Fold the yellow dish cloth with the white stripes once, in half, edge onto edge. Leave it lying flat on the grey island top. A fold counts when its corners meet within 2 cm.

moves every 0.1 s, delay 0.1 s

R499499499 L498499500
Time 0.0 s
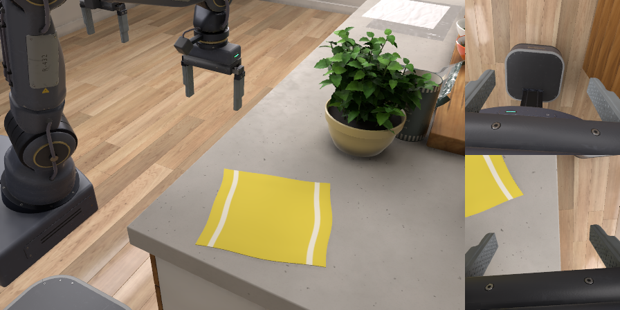C536 R485611457500600500412500548110e424533411 L411603531500600500588500452110e340536499

R503501493500497500500
R510505483500492500496
R517508473500486500500 L499500499
R521511467500483500500
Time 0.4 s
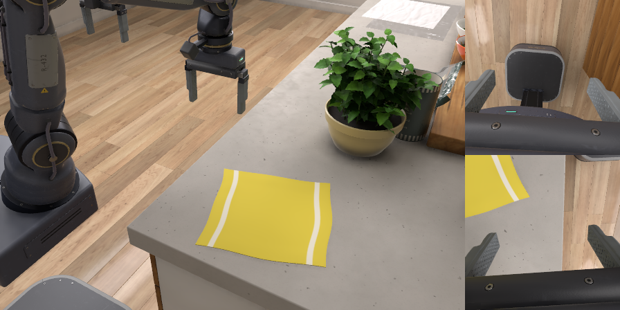C536 R489613451499600500408499539106e425533411 L411603531500600500588500452110e340536499

R522512466500482499500
R522514466500481499496
R520515469500481500500
R517515472500481500500
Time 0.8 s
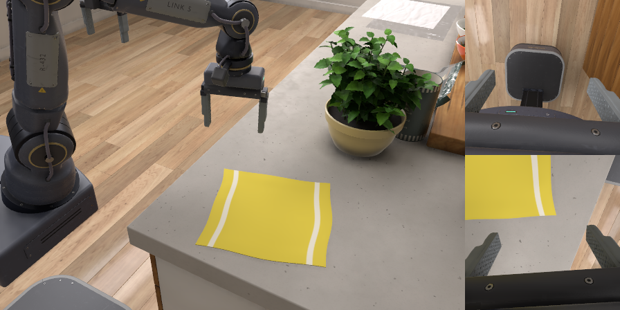C536 R497618439500600500401500517102e427533413 L411604531500600500588500452110e340536499

R516516473500481499500
R515517475500481499500
R514517478500481499500
R513519480499481500500
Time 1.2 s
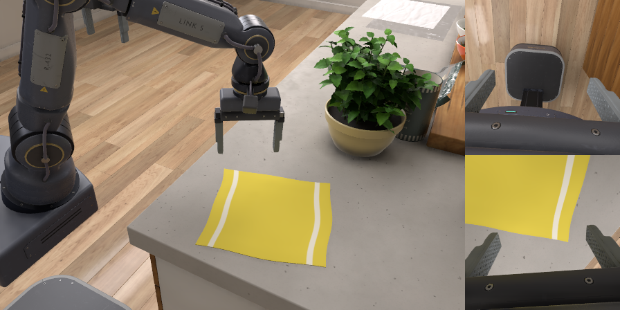C536 R504625429500600500400500490102e432535416 L411604531500600500588500452110e340536499

R510519483500481500500
R509521484500481499500
R508522486500481499500
R507522488500481500500
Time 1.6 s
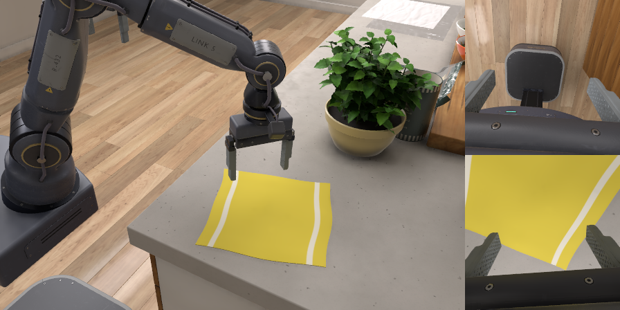C536 R510635421500600500408500461102e441538418 L411604531500600500588500452110e340536499

R506522491500482500500
R504525492500482499500
R501525495500487499500
R500523497
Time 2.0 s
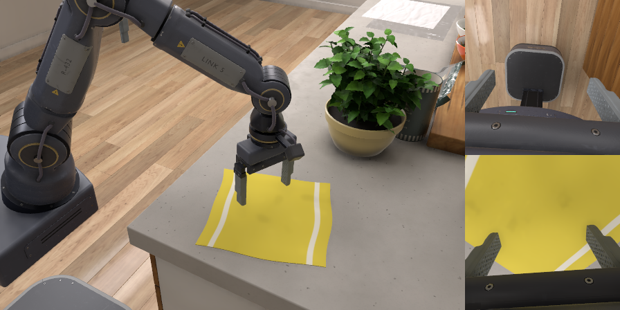C536 R512645418500600500420500441102e447542419 L411604531500600500588500452110e340536499

R500516498
R499507499
R499501499500500500497
hold
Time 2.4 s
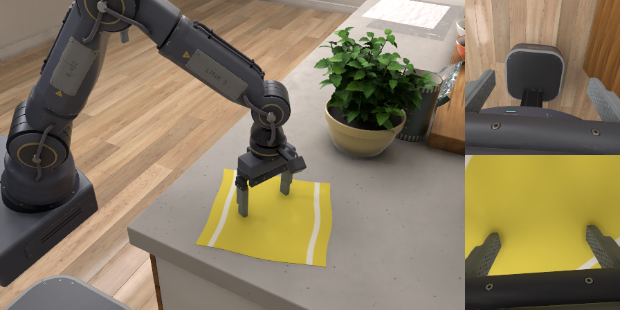C536 R512649418500600500420500440102e449544419 L411604531500600500588500452110e340536499

hold
hold
R498501500
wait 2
R498503500
R498505500
hold
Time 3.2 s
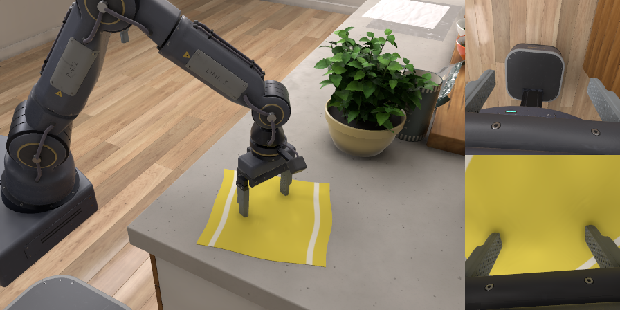C536 R512649418500600500420500440099e449544419 L411604531500600500588500452110e340536499

hold
hold
R497503507500505500500 L508504485501505498496
R496502515500509500500 L518509470501509496491
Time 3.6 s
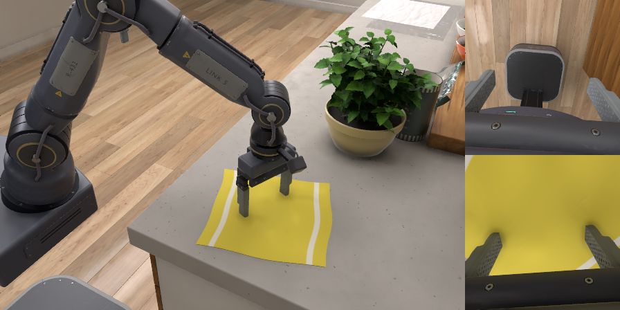C536 R512649419500600500419500441099e449544419 L412604530501600500587500450110e340536499

R494501524500513500500 L525513457502513495500
R493501529500516500500 L527515454502515494485
R492501532501518500500 L529517451502517493500
R493501531501518500500 L529516452502517492492
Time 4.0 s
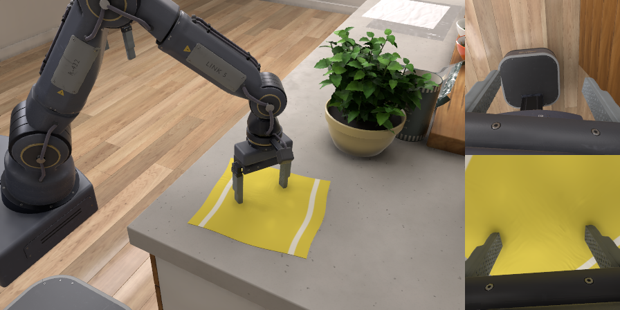C536 R510649429500600500409500459099e448543422 L423611512509600502574495433095e343536494

R492501530500516500500 L530516451502517492500
R492501530500514500500 L530517450502518492494
R492501525 L529517451502518493500
R493500519 L529516450502519493493
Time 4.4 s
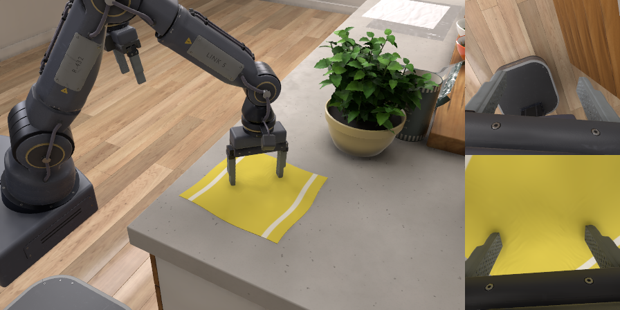C536 R508649440500600500403500476099e448542426 L436618492519598502555491417083e349537489

R495492508 L530515450502519492500
R497483497501498500495 L528515453502519491494
R498477485501492499496 L526515455502518492500
R499478475500485499485 L526515454502519492494
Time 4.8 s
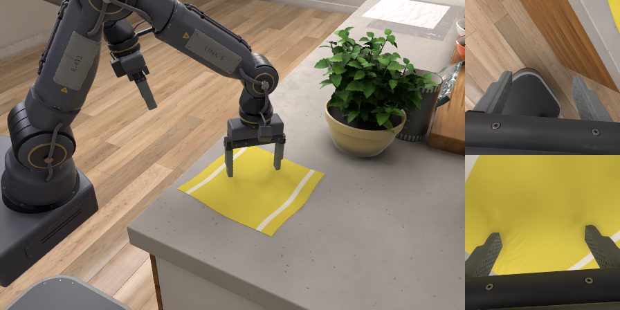C536 R507644440500600500404501472099e444540424 L448624472530596498529489405070e358541483

R500483465500482499500 L526514457502519492500
R500487460500482500479 L525513458502519492496
R500491456501482500500 L524513459502519492500
R500495455501482499467 L522512461502519492500
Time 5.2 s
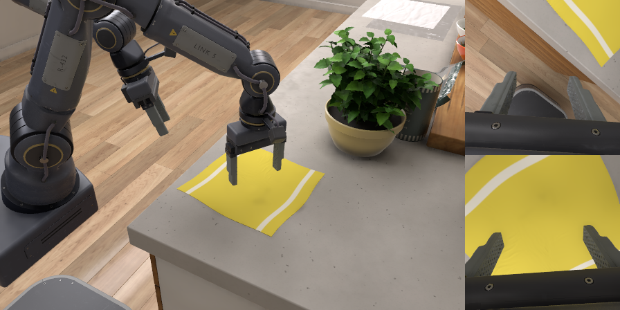C536 R508639425501600501414501449084e441538419 L459630455538592492502491400060e366547479

R500498455500481499500 L522512462502519491500
R500501459500481499490 L521511463502519491500
R500505465500481499500 L519511464502519492500
R500507472501482499500 L518510466502518492500
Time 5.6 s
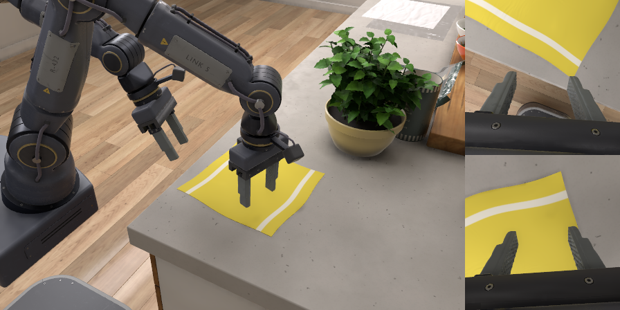C536 R508639410502600502428503430060e441539416 L467635442544588485477494403060e372552476

R499506482500484499500 L518510468502519492500
R499505491500488499500 L516510470502518492500
R499503497500493500500 L514508475501516493500
R499501499500497500500 L510506479501513494500
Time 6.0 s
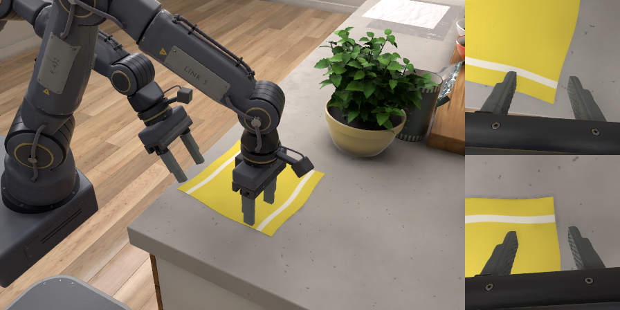C536 R509642403502600503444504417060e443540415 L476640428548584474451502413060e381562474

L506503489501508497500
hold
hold
hold
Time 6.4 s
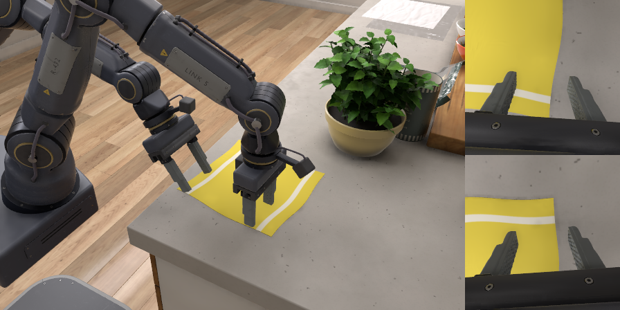C536 R509642403502600503445503417060e443540415 L477641425548583471445504417060e383565475

hold
L498499500
R498499499 L497498499
R497498499
hold
L498500500
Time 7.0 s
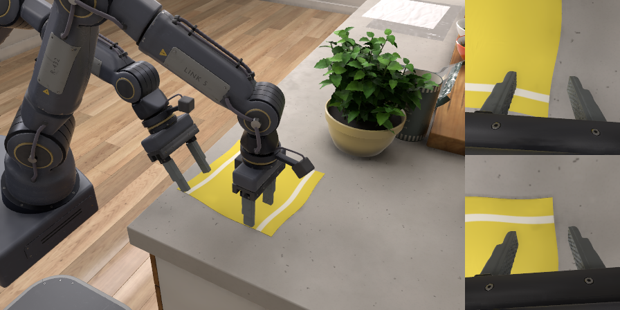C536 R508642403502600503445504417060e442540415 L477640425548583471445504417060e382564474

hold
R499500501 L499500501500500499500
R499505502500501500500 L500504502499500498500
R499511503 L501510503498501498500
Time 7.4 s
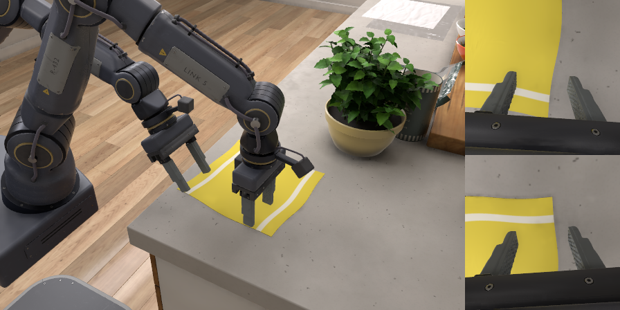C536 R508642403502600503445503417060e443540415 L477641425549582471445504417060e382564475

R499515502500501500500 L501515503498502498500
R499515501500501500500 L501516502498502498500
R498514501500501500500 L499514500499501498500
R498510500 L499510500
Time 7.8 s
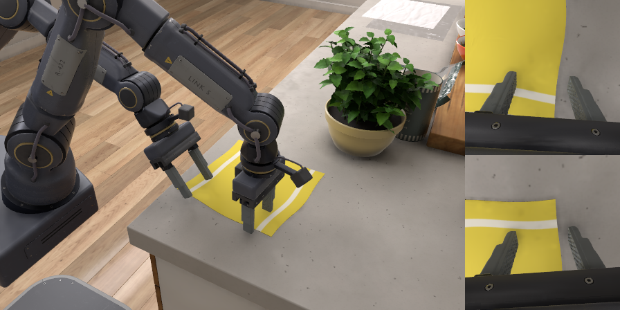C536 R508648404502600503443503418060e445542415 L478647426550580468443503418060e384567477

R498505500 L499505500500500499500
hold
hold
R499502500 L499502500
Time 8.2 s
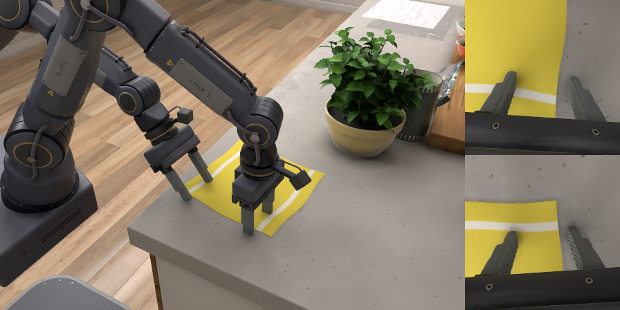C536 R508649404502600502443503418059e447542416 L478648426551579467443503418060e385568478

R499500500501501500491 L499500500501500500490
R500500502501501499500 L500500502
R501500503501500499482 L502500504501500499481
R502500505 L503500506
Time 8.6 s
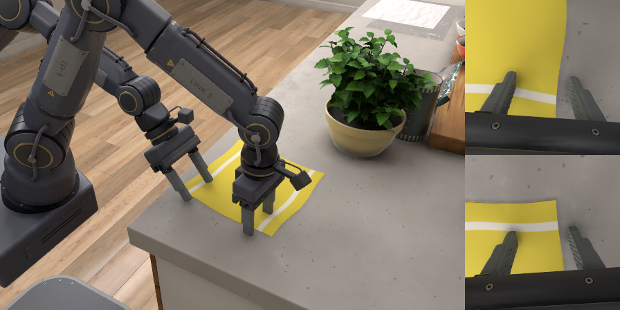C536 R508649404502600502442503418058e447542416 L478648426551579467443503418061e385568478

R503500506501500499482 L504500507501500499474
R503500507 L503500506
R503499506501500499490 L502500504501500500490
R503499506500500500500 L502499505
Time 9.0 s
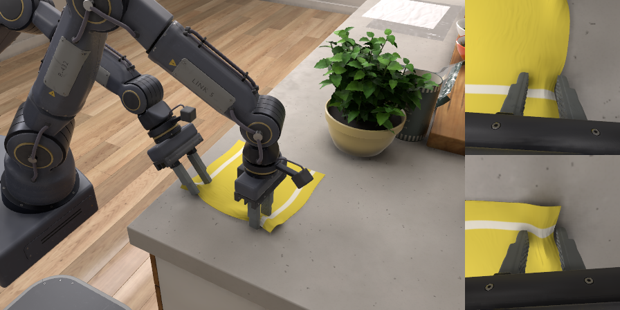C536 R510649407503600503443504418022e447543416 L480648429552579468443504418022e385569479

R502499504499500501490 L502499505499500501490
R502499504498500501500 L502499505497500502500
R502499504497500502494 L502499505497500502494
R503499506498500501494 L503499505498500501494
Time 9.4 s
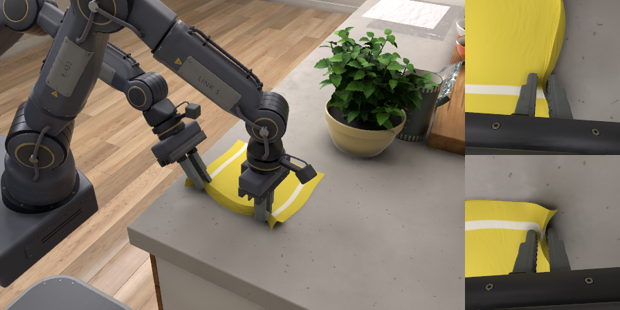C536 R512649409501600501443501418003e449543417 L481648431550580466442501418003e386571482

R503499505499500500495 L503500505499500500495
R501499504500500500500
hold
hold
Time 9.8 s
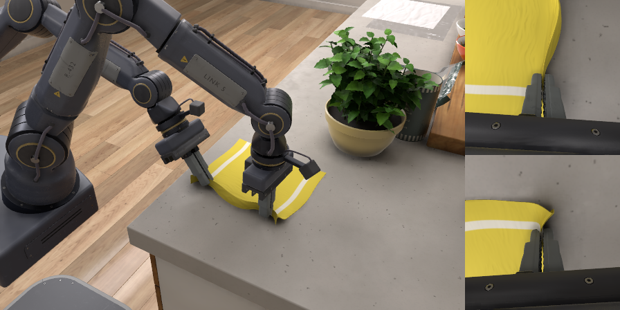C536 R512649410500600500443500418003e449544418 L482648432550579465443500418002e387572484

hold
R503492505 L503492506
R508484511 L507484512499500499500
R512476518 L511476519499499498500
R513473521 L512472522498500497500
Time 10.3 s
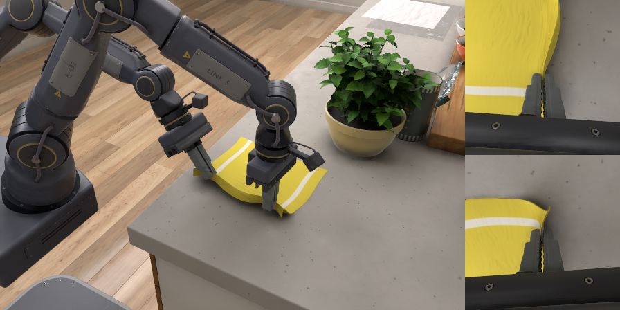C536 R516644414500600500443500418003e449543419 L485643437551578465443500418002e386572486

R515472523 L513471523498500497500
R517474524 L515474525498500497500
R517484524 L515484524498500498500
R516496523 L515496525498500498500
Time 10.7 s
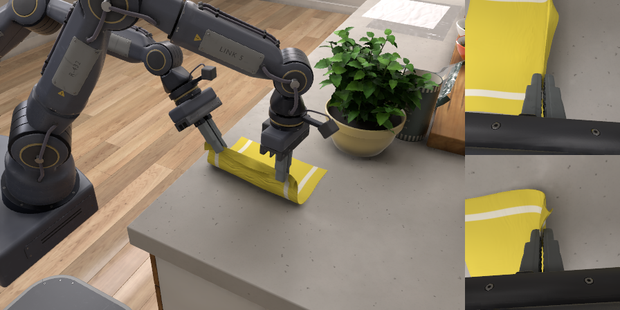C536 R522634424500600500443500418003e450544422 L491633447554575462443500418002e386573492

R516508523 L514508524498500497500
R516516522 L513517524499500497500
R515521521 L512521522499500497500
R513521518 L510521519499500498500
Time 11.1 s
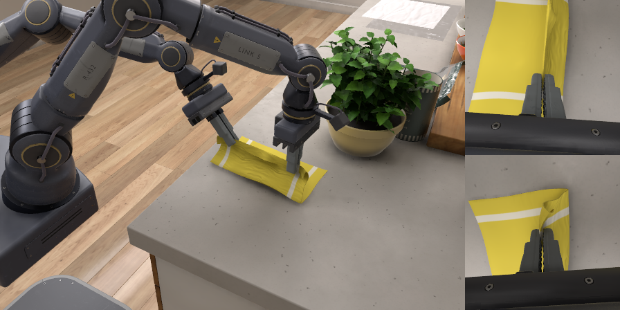C536 R529640434499600500443500418003e458550426 L498639456556573460443500418002e389582496

R507513510 L505513512
L501505505
hold
hold
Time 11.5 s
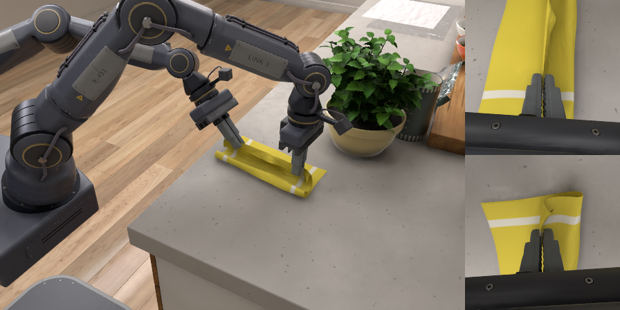C536 R531644437500600500443500418003e460552428 L500642459557572460443500418002e390586498

hold
hold
R507504509 L506503514
R513508518500500499538 L514507526500500500538
R511508516 L512508523
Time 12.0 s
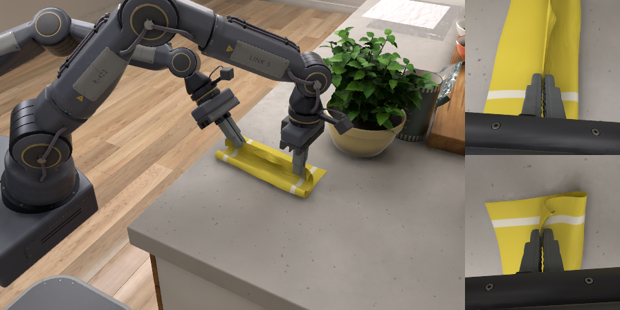C536 R534646441500600501443500418003e463555430 L503644464557572460443500418002e392591497

R504502505
hold
hold
hold
